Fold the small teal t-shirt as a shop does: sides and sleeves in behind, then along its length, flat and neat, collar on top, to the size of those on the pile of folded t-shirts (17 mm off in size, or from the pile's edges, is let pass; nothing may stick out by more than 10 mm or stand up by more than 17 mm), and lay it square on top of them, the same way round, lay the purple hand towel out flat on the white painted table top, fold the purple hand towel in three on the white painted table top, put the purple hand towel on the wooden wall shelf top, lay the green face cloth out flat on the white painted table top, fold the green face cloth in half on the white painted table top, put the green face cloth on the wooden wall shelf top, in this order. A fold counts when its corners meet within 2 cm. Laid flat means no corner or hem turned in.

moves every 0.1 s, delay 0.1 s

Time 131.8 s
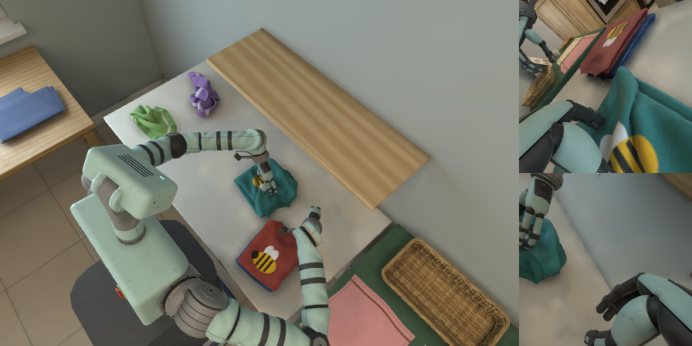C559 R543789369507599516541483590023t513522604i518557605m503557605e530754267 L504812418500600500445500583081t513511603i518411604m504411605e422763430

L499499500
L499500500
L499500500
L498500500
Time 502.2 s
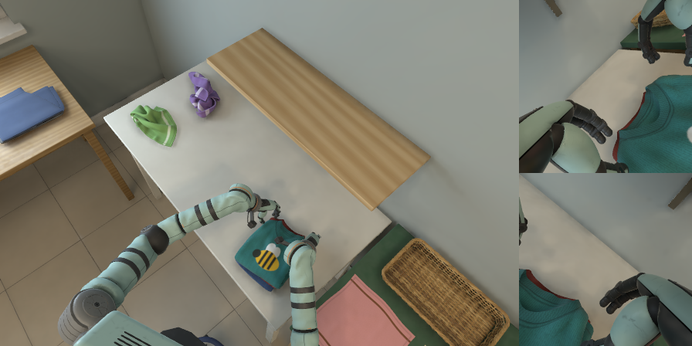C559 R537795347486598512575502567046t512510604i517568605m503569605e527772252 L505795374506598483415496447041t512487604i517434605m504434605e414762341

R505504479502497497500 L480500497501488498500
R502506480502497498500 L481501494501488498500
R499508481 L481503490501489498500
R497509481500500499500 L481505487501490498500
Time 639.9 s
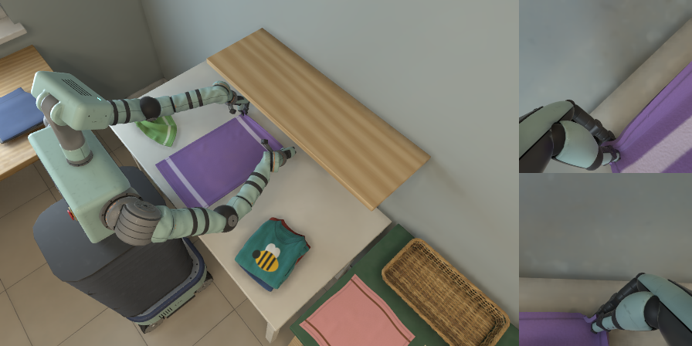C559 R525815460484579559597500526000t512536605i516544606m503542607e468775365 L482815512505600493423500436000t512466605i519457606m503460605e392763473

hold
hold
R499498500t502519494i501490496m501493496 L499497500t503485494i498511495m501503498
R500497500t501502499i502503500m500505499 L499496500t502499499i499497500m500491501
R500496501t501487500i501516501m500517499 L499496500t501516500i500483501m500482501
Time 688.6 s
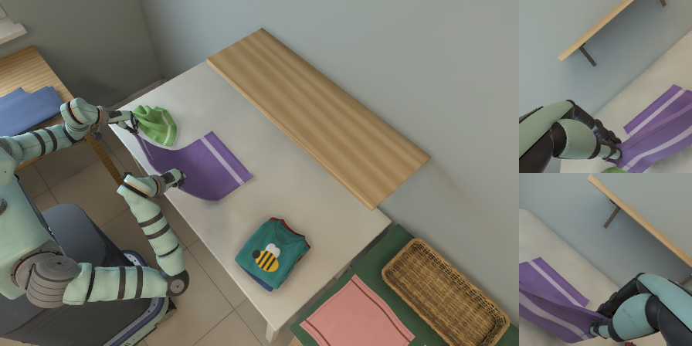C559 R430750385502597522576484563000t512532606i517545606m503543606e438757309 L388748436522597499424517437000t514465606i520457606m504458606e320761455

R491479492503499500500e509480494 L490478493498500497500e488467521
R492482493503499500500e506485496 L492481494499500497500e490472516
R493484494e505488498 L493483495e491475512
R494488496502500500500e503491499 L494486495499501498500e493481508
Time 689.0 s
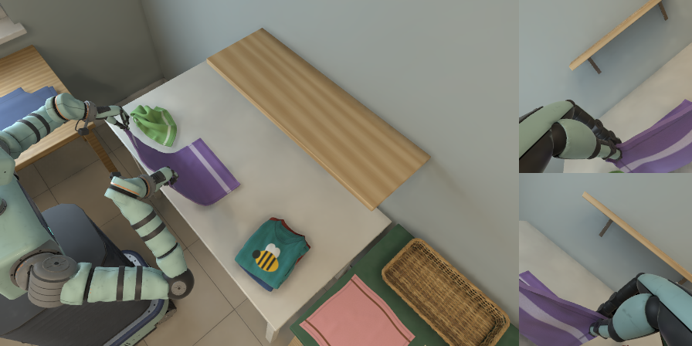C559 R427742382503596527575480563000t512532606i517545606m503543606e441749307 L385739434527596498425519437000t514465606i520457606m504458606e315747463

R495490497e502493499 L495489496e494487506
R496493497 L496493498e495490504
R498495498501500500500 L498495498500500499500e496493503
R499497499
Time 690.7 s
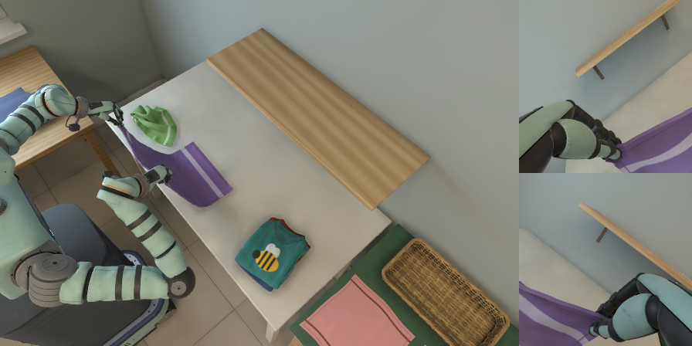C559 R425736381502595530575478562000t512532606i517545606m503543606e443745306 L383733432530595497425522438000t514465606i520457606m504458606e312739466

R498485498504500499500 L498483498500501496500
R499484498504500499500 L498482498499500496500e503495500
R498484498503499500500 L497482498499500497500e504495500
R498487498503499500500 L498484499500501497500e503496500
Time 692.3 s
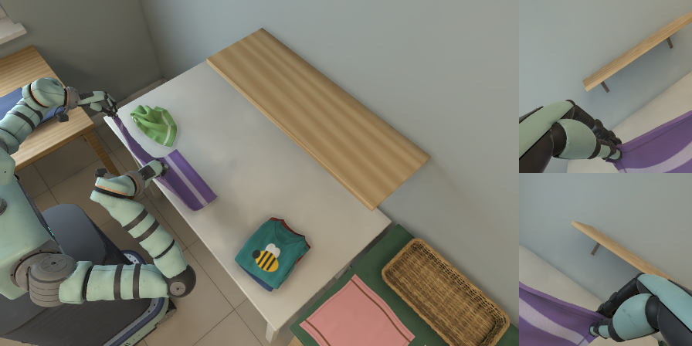C559 R425727380502592538574473561000t512532606i517545606m503543606e444740306 L382722432538592495426527439000t514465606i520457606m504458606e313734466

hold
hold
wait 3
R499499499 L498499499
R497503501 L497504501
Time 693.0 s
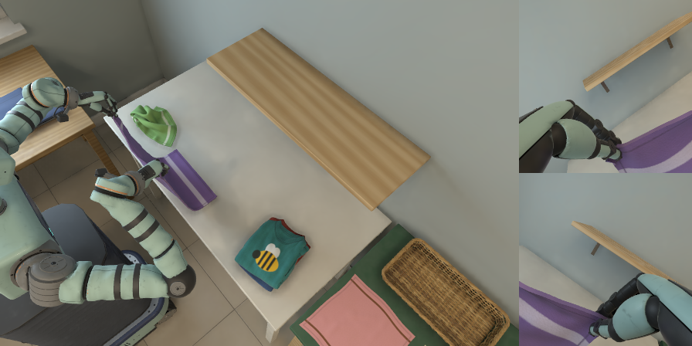C559 R425727380502592538574473561000t512532606i517545606m503543606e444740306 L382722432538592495426527439000t514465606i520457606m504458606e313734466

R495509502499500499500e498509506 L495510502501500501500
R493515503498500499500e497512506 L494517503501499502500
R493520505497500500500e496515505 L493523505500499502500
R495523504497501500500e494519504 L494527504500500503500
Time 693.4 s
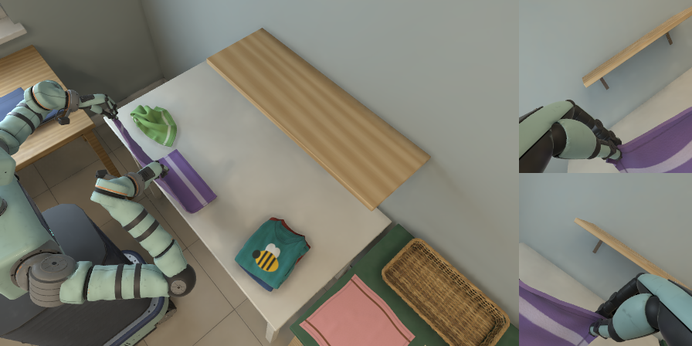C559 R423732382503593536574474562000t512532606i517545606m503543606e443744308 L380729433536593496426526439000t514465606i520457606m504458606e309742466

R497525502497501500500e493524502 L497528502501499503500
R500527503497500501500e491529502 L501529502501499503500
R504529504496500501500e488532502 L505529503500499504500
R508527506496501500500 L508526506500499505500
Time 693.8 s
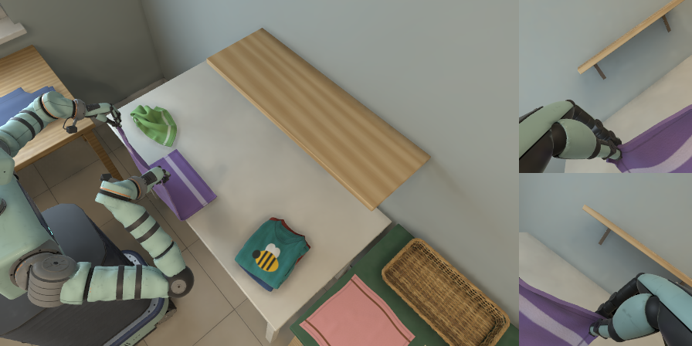C559 R423745383502595531575478563000t512532606i517545606m503543606e439756308 L380742435532595497425523438000t514465606i520457606m504458606e308754462

R510524508496501500500 L510523508501500504500
R513521511496501500500 L514521511501500504500e508525486
R516519514495501500500 L517519513501499505500e511521487
R519518516495501500500 L519518515501499505500
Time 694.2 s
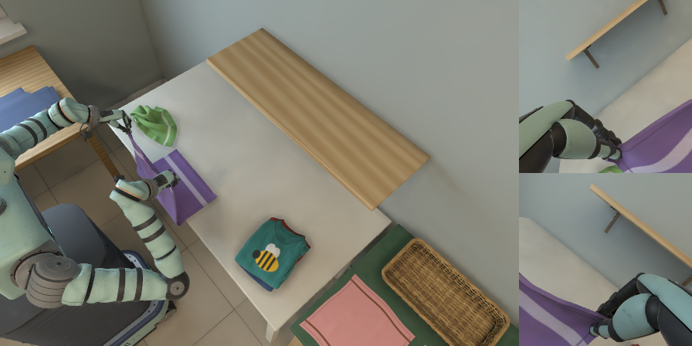C559 R428756388502597525576482563000t512532606i517545606m503543606e434765310 L385753440525597497424518438000t514465606i520457606m504458606e310764457

R520517516496501500500 L520517516501499504500
R518517516497500500500 L520517515501499503500
R518517515497500499500 L519517514501500503500
R518517515497500499500 L518517514501500502500
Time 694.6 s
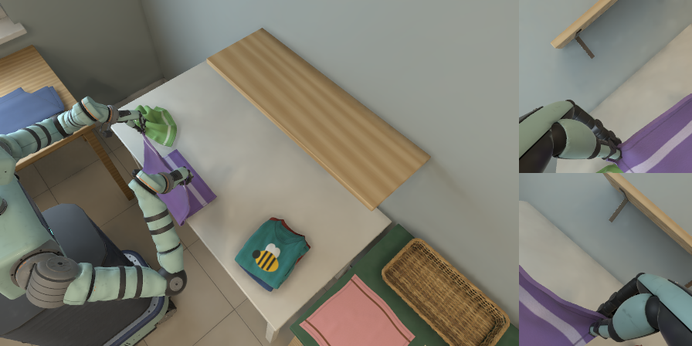C559 R437765395502598518576487564000t512532606i517545606m503543606e432768314 L394762447518598498424513437000t514465606i520457606m504458606e314768454

R518517515498501499500 L518517514501499502500
R518517515498501500500 L518517514501499502500
R518517514498500500500 L518517514501500502500
R518517514498500499500 L518517515501500502500
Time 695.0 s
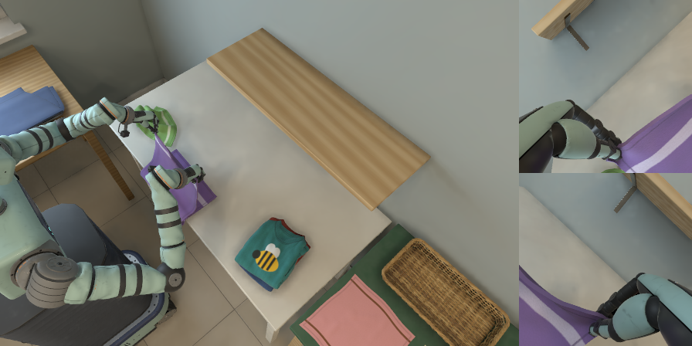C559 R445774402502599513577490563000t512532606i517545606m503543606e431769317 L402771453513599499423510437000t514465606i520457606m504458606e317769451

R517516514 L518517515501500501500
R516515514499500499500 L518517514502500501500
R516515513499501498500 L518517514503499500500
R516515513 L517517514
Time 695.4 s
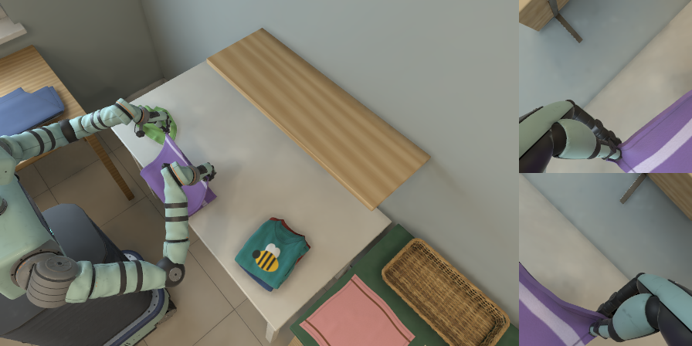C559 R453782408503600509577492564000t512532606i517545606m503543606e430769321 L411779460510600501423508437000t514465606i520458606m504458606e321769450

R515514512500500498500 L517517514502500500500
R515513512499500497500 L518517514503500500500
R515513512 L518517514503500500500
R515514513500500498500 L518516515502500500500
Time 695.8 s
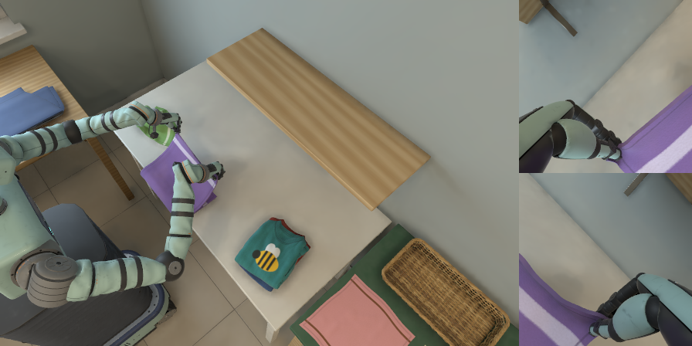C559 R460790414506600507577491564000t512532606i517545606m503543606e429767325 L419789467509600504423509437000t514465606i520458606m504458606e326768448

R516514513500500497500 L518516515502499500500
R517513514501501497500 L519515515503499498500
R518513515502501497500 L519514515503500497500
R518511515503500497500 L518512515503500496500
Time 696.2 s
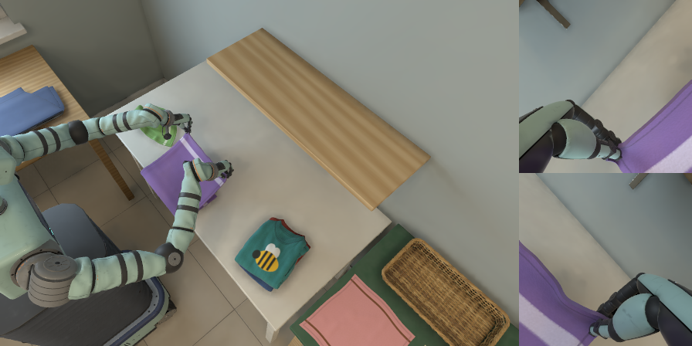C559 R468797420509599507577489563000t512532606i517545606m503543606e428765331 L427797474508599508423511437000t514465606i520458606m504458606e333765446

R517510514503500497500 L517510514503500496500
R515508511503500497500 L514507512502500496500
R510504508 L510504509502500497500
R505500504502500498500 L505500504
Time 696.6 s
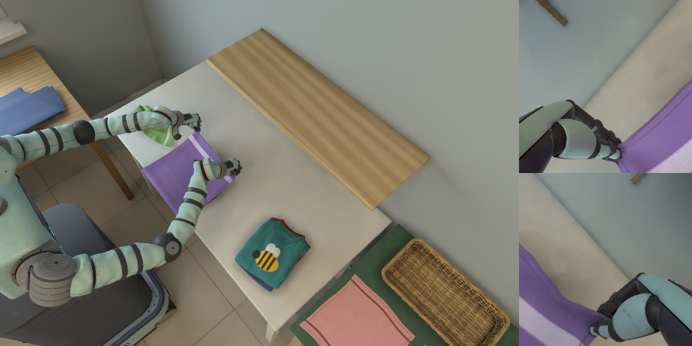C559 R475803426513599510576484563000t512532606i517545606m503543606e426763337 L434803480512599511424516437000t514465606i520458606m504458606e339762443

hold
hold
hold
R499498499
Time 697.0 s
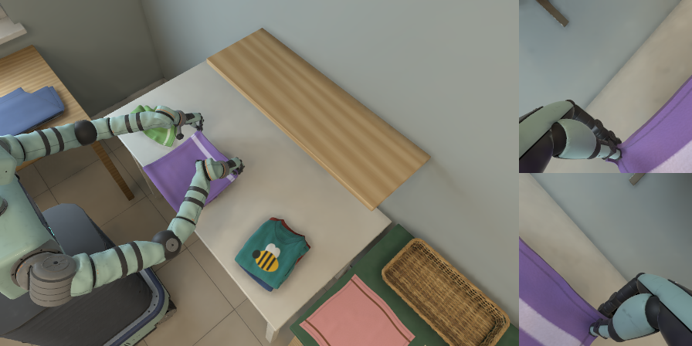C559 R476803427514598511576482563000t512532606i517545606m503543606e426762337 L435803481513598512424518438000t514465606i520458606m504458606e339761443

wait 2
R501498500 L500498500500500499500
R503499501501500499500 L503499501501500498500
R505499503502500498500 L505500502502500497500
R506500503503500497500 L506500503503500497500
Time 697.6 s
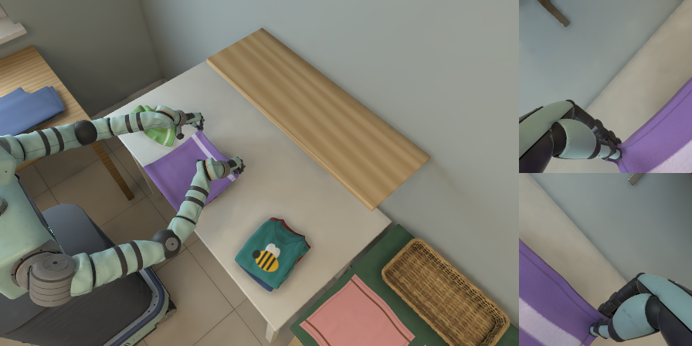C559 R477803428515598512575481563000t512532606i517545606m503543606e426762338 L437803481515598512424520438000t514465606i520458606m504458606e340761442

R505500502503500497500 L506499502502500497500
R503499501502500498500 L504499501501500498500
R501498500 L501499500501499499500
hold
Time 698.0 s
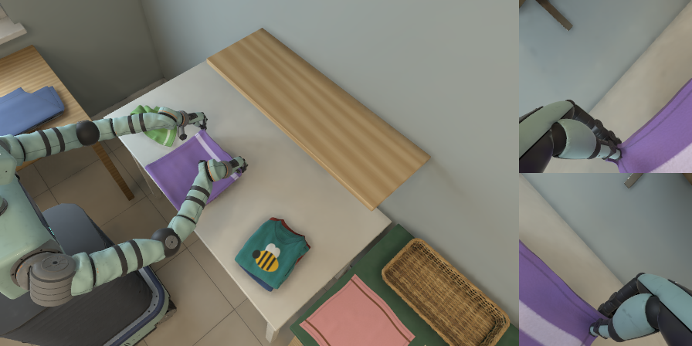C559 R480804430518597515575476562000t512532606i517545606m503543606e426761339 L439804483518597515425524438000t514465606i520458606m504458606e342760441

hold
R499498499
hold
L498497499
L498497498
hold
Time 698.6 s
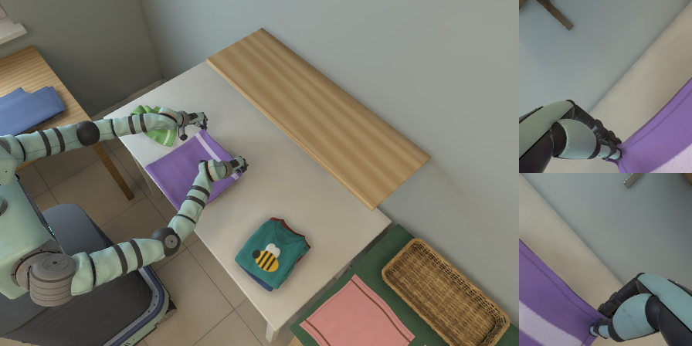C559 R480804430518597515575476562000t512532606i517545606m503543606e426761339 L439803483518597515426524438000t514465606i520458606m504458606e342760441

hold
L498498499
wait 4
R496493497 L496494497
R493488494499501501500 L493489494499501501500
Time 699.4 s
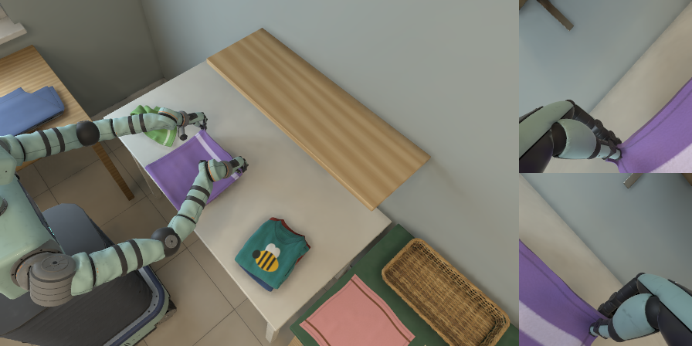C559 R479803429518597515575476562000t512532606i517545606m503543606e426762339 L439803483518597515426524438000t514465606i520458606m504458606e341760442

R489485491 L489485491
R486482489498500501500 L486482489499500502500
R484480487498500502500 L483481487498500502500
R483481486 L482481485
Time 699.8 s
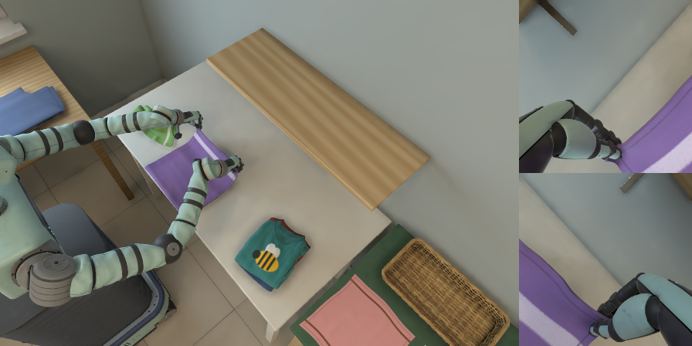C559 R474796425516598513576479562000t512532606i517545606m503543606e428764333 L433796478516598513425521438000t514465606i520458606m504458606e335764445

R482482486499500502500e504502488 L481482485499500502500e486504507
R481484486498500502500 L480483484499500502500
R481487485 L479486483
R481489484 L479489483
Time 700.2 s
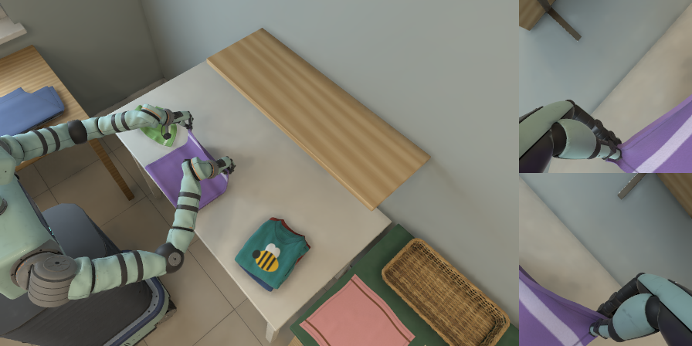C559 R466789419515598512576481562000t512532606i517545606m503543606e429766327 L425789471515598512424519438000t514465606i520458606m504458606e327767447

R480491484500500500500 L478491482
R480492484501500499500 L477492482500500500500
R480494484 L477494482501500499500
R480496484501500499500 L478496481501500499500
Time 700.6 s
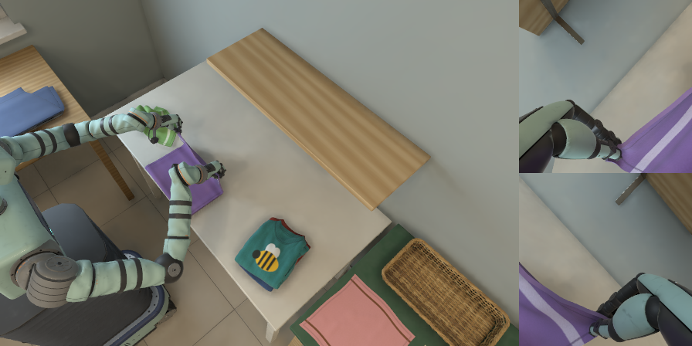C559 R458786412516598513576480562000t512532606i517545606m503543606e428771320 L415786464516598513425521438000t514465606i520458606m504458606e320773447

R479500484503500498500e497510484 L478500482501500497500
R480503484504499497500 L478504482502501495500e476513499
R480508484505499497500 L478508482502501494500
R480511484506499497500 L478511483502501494500
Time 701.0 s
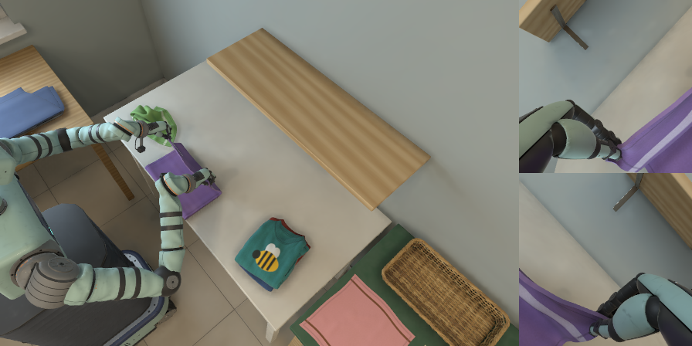C559 R449788405520596519574473561000t512532606i517545606m503543606e425777312 L406788456523596516426528439000t514465606i520458606m504458606e309779446

R481513484506500497500 L478513483502501494500
R482514485506500496500 L479514483502501493500
R482515486506499496500 L480515484502501493500
R482516486506499496500 L481516486502501493500
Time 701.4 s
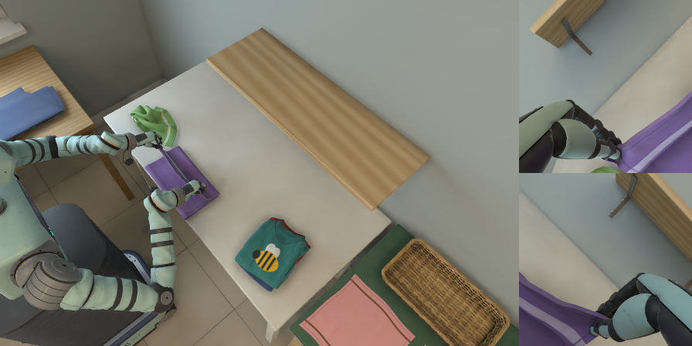C559 R441795399525593528572463559000t512532606i517545606m503543606e420784301 L397795449533592519428538441000t514465606i520458606m504458605e296786442

R483517486506499496500 L482518486502501493500e471507491
R484518486506498496500 L482518486503501493500e472506491
R485518487506498497500 L483518487502501494500
R486517489506499498500 L484518488501501495500
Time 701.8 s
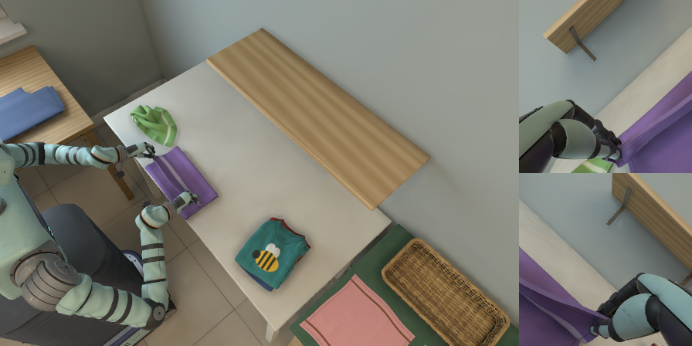C559 R435803393529588537568453556000t512532606i517545606m503544606e414788290 L390803443543588521432547444000t514465606i520458606m504458605e283789437

R489514491504499499500 L488514491501501495500
R492510494503499499500e496500490 L492509494500502497500
R496505497502499500500 L495504497
L498501499500500499500
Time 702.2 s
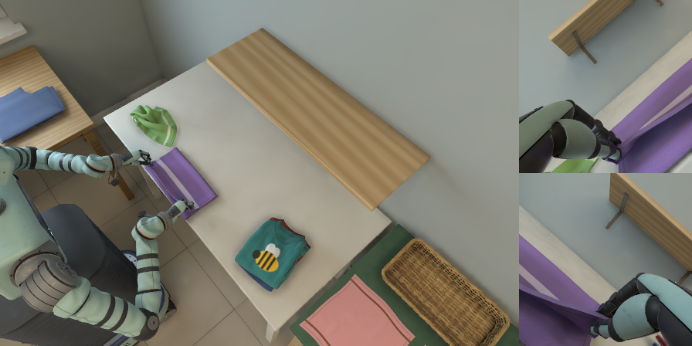C559 R431808391530586542567450555000t512533606i517545606m503544606e411788285 L386808440547586521433550445000t514465606i520458606m504458605e277790434

hold
R499498499
hold
hold
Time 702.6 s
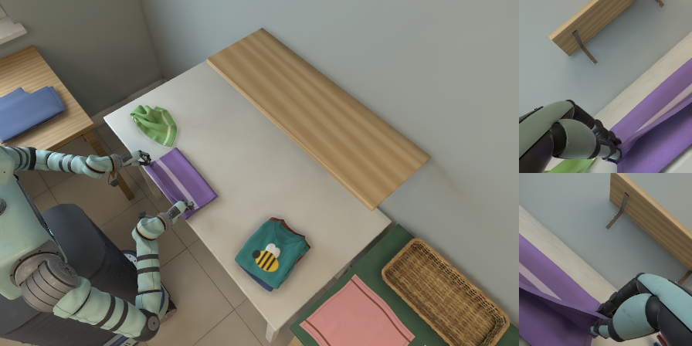C559 R431808391529586542567450555000t512533606i517545606m503544606e411788285 L386808440548585521433550445000t513465606i520458606m504458605e277790434

hold
hold
hold
L500499500
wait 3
R497501498501500499500 L498501498
